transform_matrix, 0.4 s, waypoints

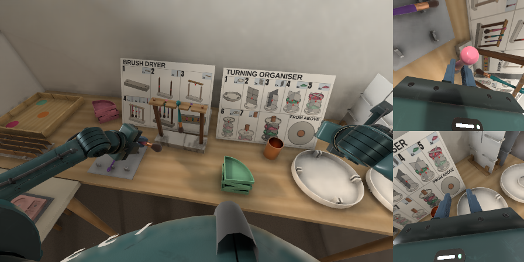R 513 -329 212, 75 -33 -57, -41 -91 -2, 37. L 475 278 101, 66 -16 -73, 61 -45 65, 16. Base. Head 10 46. Camera 109 14 575, 69 12 -72, 17 -99 0
right matrix: 0.517 -0.414 0.749 0.513 -0.251 -0.910 -0.330 -0.329 0.819 -0.018 -0.574 0.212; gripper: 0.037
left matrix: 0.433 0.610 0.664 0.475 0.879 -0.448 -0.161 0.278 0.200 0.653 -0.731 0.101; gripper: 0.016
base: 0.000 0.000 0.000
head: 0.167 0.799

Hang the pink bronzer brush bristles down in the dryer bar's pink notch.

right matrix: 0.517 -0.413 0.750 0.513 -0.251 -0.910 -0.329 -0.328 0.818 -0.018 -0.574 0.212
left matrix: 0.670 0.384 0.635 0.496 0.587 -0.798 -0.136 0.251 0.454 0.464 -0.760 0.119; gripper: 0.000
head: 0.164 0.798
